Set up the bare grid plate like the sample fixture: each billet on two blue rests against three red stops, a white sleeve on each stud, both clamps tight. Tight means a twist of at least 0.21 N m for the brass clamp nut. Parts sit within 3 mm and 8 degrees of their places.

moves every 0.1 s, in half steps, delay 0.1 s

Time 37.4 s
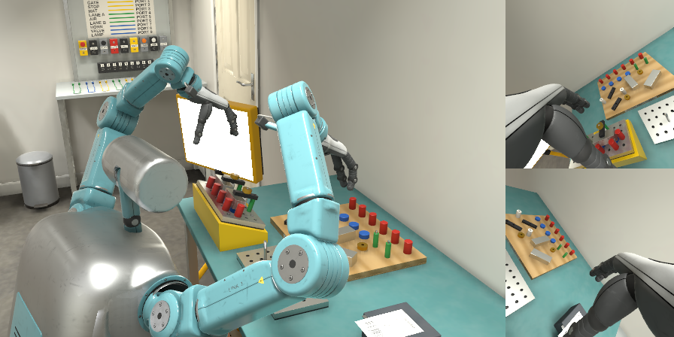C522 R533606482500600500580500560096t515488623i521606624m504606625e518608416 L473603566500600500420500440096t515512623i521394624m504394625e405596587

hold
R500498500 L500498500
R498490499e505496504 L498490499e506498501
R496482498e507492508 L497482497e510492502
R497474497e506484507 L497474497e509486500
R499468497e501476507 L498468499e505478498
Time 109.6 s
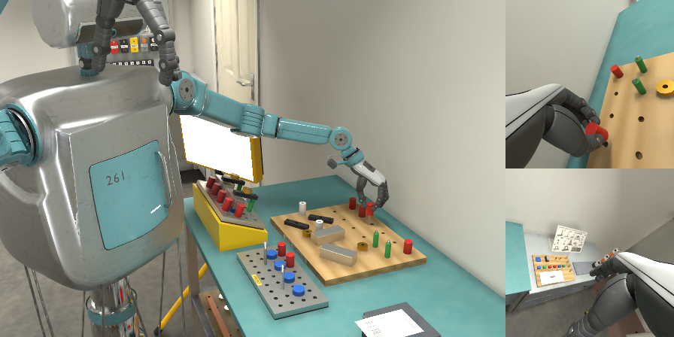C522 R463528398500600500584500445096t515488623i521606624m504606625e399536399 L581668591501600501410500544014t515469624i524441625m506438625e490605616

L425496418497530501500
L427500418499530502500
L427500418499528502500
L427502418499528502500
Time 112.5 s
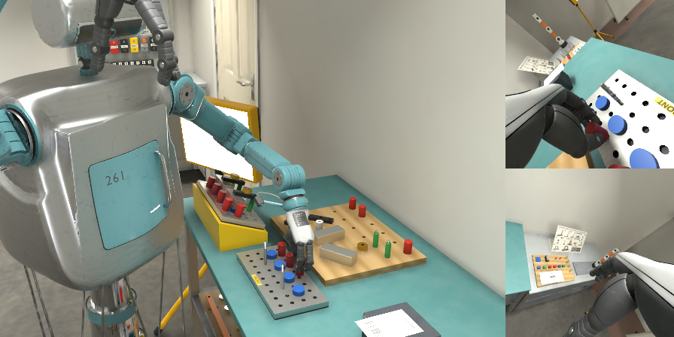C522 R462528398500600500584500445096t515488623i521606624m504606625e399536399 L526678528502600500467501594013t516468623i524441625m507438625e483619612

hold
hold
hold
hold
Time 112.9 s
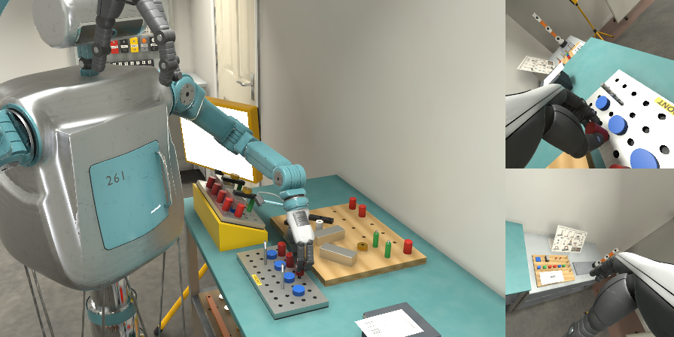C522 R462528398500600500584500445096t515488623i521606624m504606625e399536399 L526678529501600500467500594013t516468623i524441626m507438625e483618612

hold
L499500502
hold
L499498502498500499500
L499498502494500499500
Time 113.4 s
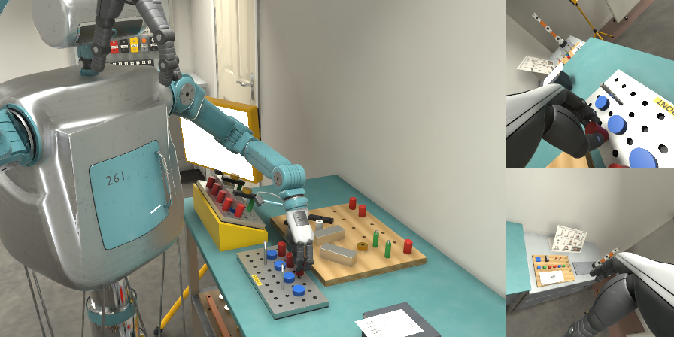C522 R463528398500600500584500445096t515488623i521606624m504606625e399536399 L526678529501600500467500594013t516468623i524441626m507438625e482618613

L500500500492500498500
L500506500t503477492i498513495m499513494
L500510500
L500514500
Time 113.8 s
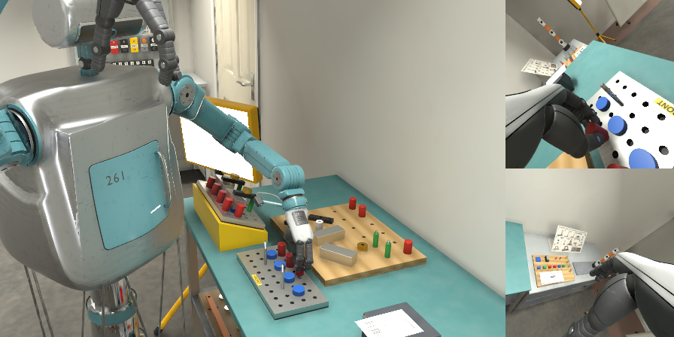C522 R462528398500600500584500445096t515488623i521606624m504606625e399536399 L526678529502600496467504594013t516468623i524441625m507438625e482618614

L500500500500500500500
hold
hold
hold
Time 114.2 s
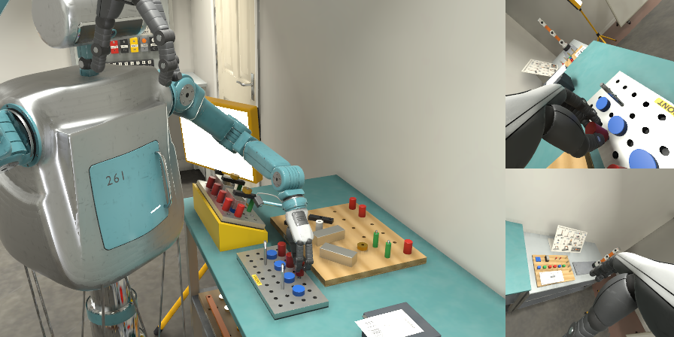C522 R463528398500600500584500445096t515488623i521606624m504606625e399536399 L526678529502600496467505594013t516469624i525441625m507439625e482618614

hold
hold
hold
L499498502502500501500
hold
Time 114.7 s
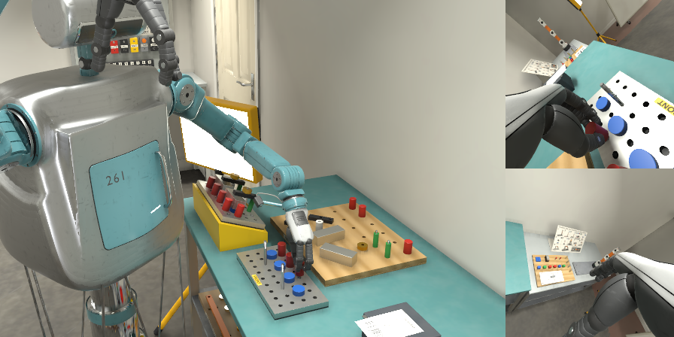C522 R463528398500600500584500445096t515488623i521606624m504606625e399536399 L526678529502600496467504594013t516469624i525441625m507439625e482618614

L500498500
hold
L500502500498500499500
L500506500
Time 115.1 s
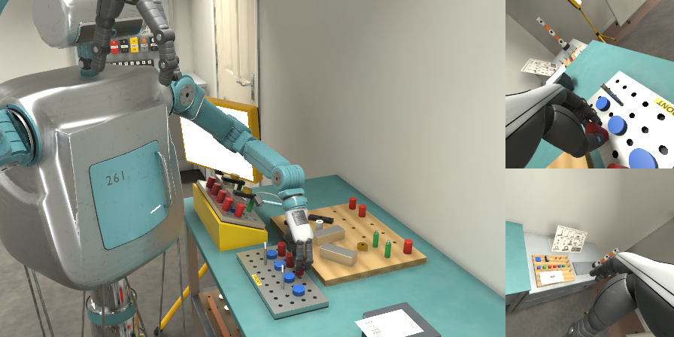C522 R463528398500600500584500445096t515488623i521606624m504606625e399536399 L526678529502600496467504594013t516469624i525441625m507439625e482617614

L500510500
L500514500
L502514501
L502512501
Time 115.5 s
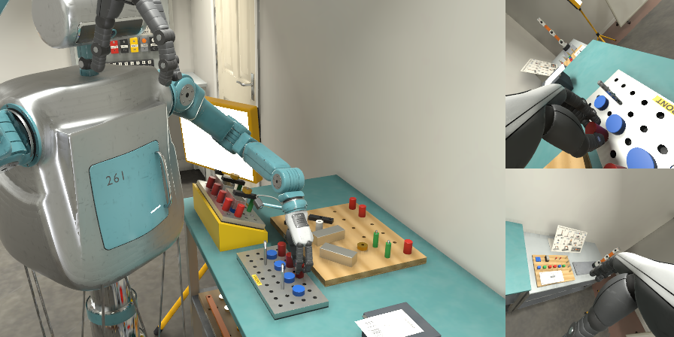C522 R463528397500600500584500445096t515488623i521606624m504606625e399536399 L526680529502600496467504594013t516469624i525441625m507439625e481619613

L500506500
hold
hold
Lt501484495i498507498m499508497
Lt500496499i499502499m500502499
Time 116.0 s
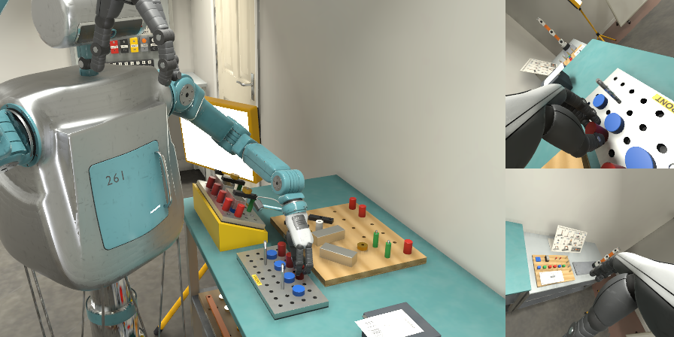C522 R463528398500600500584500445096t515488623i521606624m504606625e399536399 L526681529502600496467505594013t516469624i525442625m507439625e481619613

Lt500501500i500499500m500499500
L500500500t500501500i500499500m500498500
Lt500501500i500498500m500498500
L500498500t500502500i500498500m500498500
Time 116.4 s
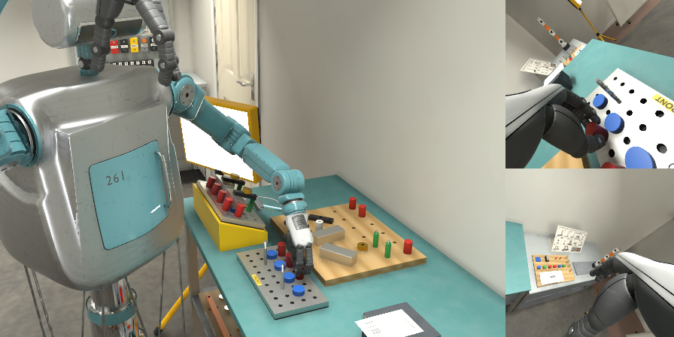C522 R463528398500600500584500445096t515488623i521606624m504606625e399536399 L526681529502600496467504594018t516471624i525439626m507437625e481619613

L500496500t500507500i500490500m500493500
L502490501i499491500
L504474502500494500500t499503500m500496500
L511458505500488500500i499498500
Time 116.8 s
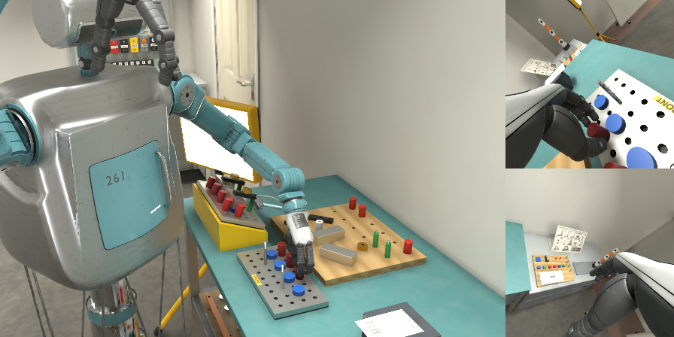C522 R463528398500600500584500445096t515488623i521606624m504606625e399536399 L526678529502600496466505594031t516477624i524430625m507430625e481618614

L534456513502478501500
L557462519502468501500
L572474524502464501500
L576484526500464500500
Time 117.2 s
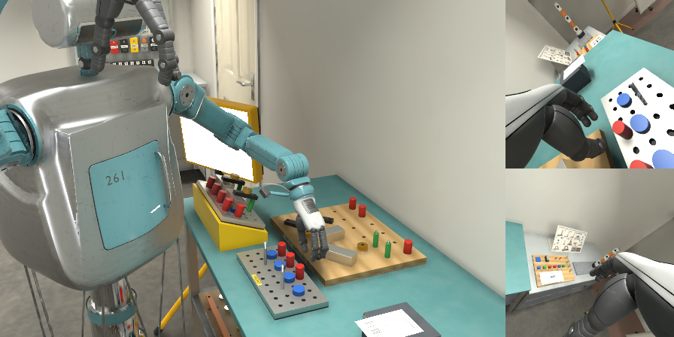C522 R463528398500600500584500445096t515488623i521606624m504606625e399536399 L537670533502600498447503584031t515476624i524430625m507430625e483616614

L578490527500464500500
L580492528502464501500
L578494527502464501500
L578496527500464500500
